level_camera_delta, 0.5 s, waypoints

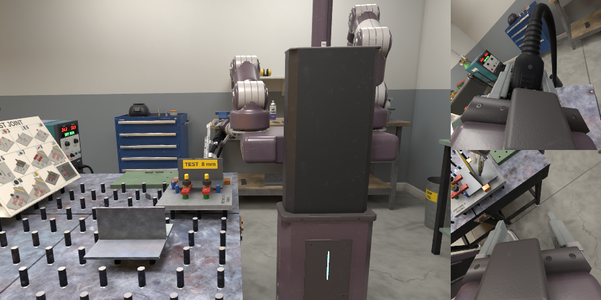R 372 141 1355, -62 71 34, 47 0 88, 80. L -21 206 1595, -37 12 92, 65 74 17, 49. Base. Camera 481, 0 19 98, 100 2 0

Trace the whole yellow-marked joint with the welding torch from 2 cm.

R500500499500500500500 L377498504500501499490
